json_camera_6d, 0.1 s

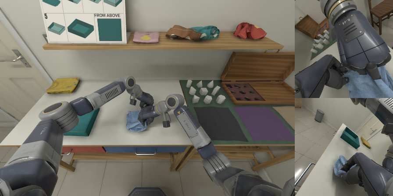R -12 147 656, -11 68 73, -99 -17 2, 3, tips 12 37 125, 19 53 126, 4 56 125, -13 48 122, -28 49 110. L -7 74 728, -9 70 71, -99 3 -15, 3, tips 14 -31 125, 24 -50 126, 2 -50 127, -13 -47 122, -28 -49 110. Base. Head 0 46. Camera 1446, 0 -69 -72
{"right": {"position": [-0.012, 0.147, 0.656], "rotation": [-0.136, 0.713, -0.688, -0.985, -0.171, 0.017], "gripper": 0.003, "thumb": [0.012, 0.037, 0.125], "index": [0.019, 0.053, 0.126], "middle": [0.004, 0.056, 0.125], "ring": [-0.013, 0.048, 0.122], "little": [-0.028, 0.049, 0.110]}, "left": {"position": [-0.007, 0.074, 0.728], "rotation": [0.126, 0.716, -0.687, -0.988, 0.028, -0.153], "gripper": 0.003, "thumb": [0.014, -0.031, 0.125], "index": [0.024, -0.050, 0.126], "middle": [0.002, -0.050, 0.127], "ring": [-0.013, -0.047, 0.122], "little": [-0.028, -0.049, 0.110]}, "base": [0.000, 0.000, 0.000], "head": [-0.001, 0.799]}

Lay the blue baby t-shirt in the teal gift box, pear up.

{"right": {"position": [-0.017, 0.137, 0.647], "rotation": [-0.153, 0.712, -0.685, -0.984, -0.171, 0.042], "gripper": 0.000, "thumb": [0.017, 0.063, 0.115], "index": [0.020, 0.037, 0.120], "middle": [0.005, 0.049, 0.122], "ring": [-0.013, 0.047, 0.122], "little": [-0.028, 0.049, 0.110]}, "left": {"position": [-0.013, 0.065, 0.719], "rotation": [0.152, 0.710, -0.688, -0.986, 0.064, -0.152], "gripper": 0.000, "thumb": [0.018, -0.057, 0.116], "index": [0.020, -0.036, 0.119], "middle": [0.004, -0.041, 0.122], "ring": [-0.013, -0.047, 0.122], "little": [-0.028, -0.049, 0.110]}, "base": [0.000, 0.000, 0.000], "head": [-0.001, 0.797]}
